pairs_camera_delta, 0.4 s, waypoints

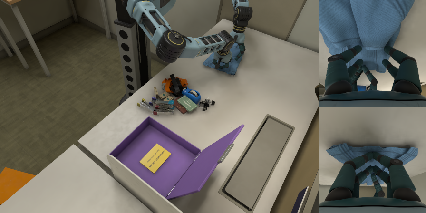R 331 -228 1219, 19 29 94, -89 -34 29, 0, tips 18 -5 131, 19 5 131, -19 6 130, -19 -4 131. L 393 -278 1245, -7 80 60, 89 32 -32, 47, tips 19 32 131, 19 -32 131, -19 -31 131, -19 32 131. Base. Camera 1563, 0 -64 -77

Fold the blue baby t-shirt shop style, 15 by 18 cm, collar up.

R: position x=+0 y=+0 z=+1 thumb thumb_x=+0 thumb_y=+17 thumb_z=-9 index index_x=+0 index_y=-26 index_z=-16 middle middle_x=+0 middle_y=-24 middle_z=-14 ring ring_x=+0 ring_y=+24 ring_z=-15 | L: position x=+0 y=+5 z=+6 rotation rx=-0.5 ry=+0.3 rz=-0.3 grip=-7 thumb thumb_x=+0 thumb_y=-5 thumb_z=+0 index index_x=+0 index_y=+5 index_z=+0 middle middle_x=+0 middle_y=+5 middle_z=+0 ring ring_x=+0 ring_y=-5 ring_z=+0 | base forward=+0 left=+0 turn_left=+0.0
